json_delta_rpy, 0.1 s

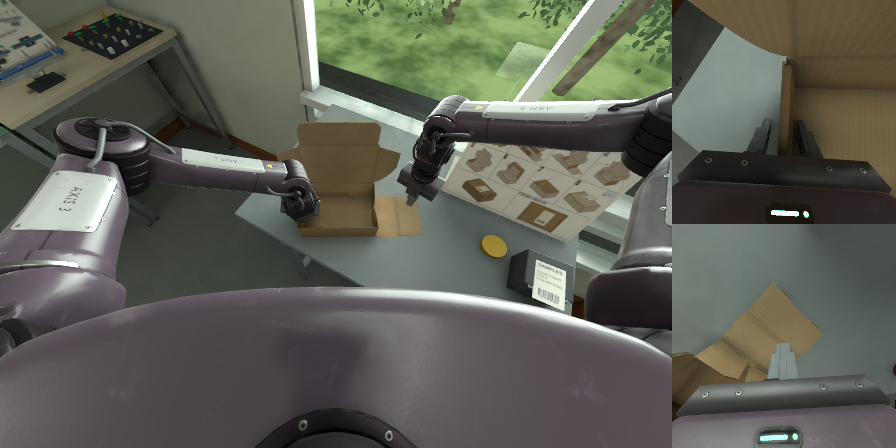R 492 -231 93, -4 -2 -100, -65 -76 4, 0. L 504 118 28, 46 14 -88, -2 -99 -17, 36. Base. Head 0 63. Camera 117 0 681, 45 0 -89, 0 -100 0

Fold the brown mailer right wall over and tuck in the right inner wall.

{"right": {"position": {"x": 2.1, "y": -7.9, "z": -5.6}, "rotation": {"roll": 0.2, "pitch": -0.2, "yaw": 4.2}}}
